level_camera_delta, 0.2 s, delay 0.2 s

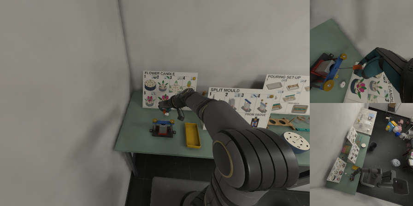R 55 497 453, 8 94 33, -94 -4 33, 5, tips 13 26 104, 13 48 106, 5 38 52. Base. Camera 715, 0 69 72, 100 0 0

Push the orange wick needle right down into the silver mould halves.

R499528499500500500495t501513496i502487495m500500500 B500500500
